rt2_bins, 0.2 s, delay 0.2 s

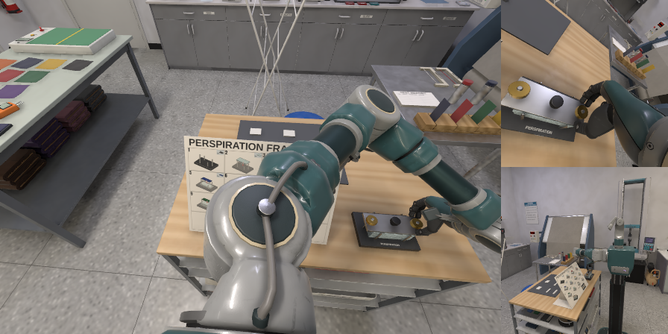R -401 -376 77, 0 0 -100, -21 -98 0, 39, tips 15 20 124, 24 74 125, 6 73 125, -10 40 62, -22 39 57. Base. Head -86 50. Camera 52 -82 639, 5 -64 -77, -100 -7 0

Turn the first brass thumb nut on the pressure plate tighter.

0 128 128 131 128 129 127 149 128 126 128 128 130 128 128 130 128 128 128 128 128 128 128 128 128 128 128 128
